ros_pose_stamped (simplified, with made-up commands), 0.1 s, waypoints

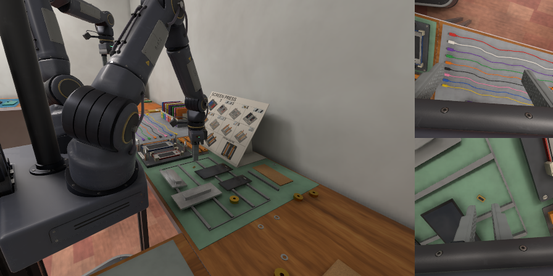R 426 -70 51, 0 0 -100, 53 85 0, 21. L 321 482 364, 0 0 -100, 0 100 0, 110. Base. Camera -60 -624 408, 66 66 -35, 72 -69 4
right_pose: {position: {x: 0.4261, y: -0.0703, z: 0.0514}, orientation: {x: -0.277, y: -0.961, z: -0.001, w: 0.000}}
right_gripper: {position: 0.0209}
left_pose: {position: {x: 0.3206, y: 0.4819, z: 0.3645}, orientation: {x: 0.000, y: -1.000, z: 0.001, w: 0.001}}
left_gripper: {position: 0.1100}
base: {forward: 0.0000, left: 0.0000, turn_left: 0.000}

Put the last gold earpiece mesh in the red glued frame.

right_pose: {position: {x: 0.4231, y: -0.0714, z: 0.0493}, orientation: {x: -0.457, y: -0.890, z: 0.000, w: 0.001}}
left_pose: {position: {x: 0.3208, y: 0.4814, z: 0.3648}, orientation: {x: 0.000, y: -1.000, z: 0.000, w: 0.000}}
base: {forward: 0.0001, left: 0.0000, turn_left: 0.001}
